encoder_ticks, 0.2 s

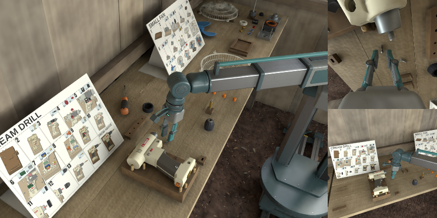R joints 49 89 160 160 5 -82 -34, 591 -602 41, 15 -4 -99, -28 -96 0, 21. Torso joints 607. Base. Camera 1345 -275 920, -67 -31 -67, -46 89 5
2611,3063,160,160,2105,1117,1666,21,607,0,0,2048

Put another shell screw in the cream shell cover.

2616,3045,156,156,2114,1145,1654,21,607,0,0,2048
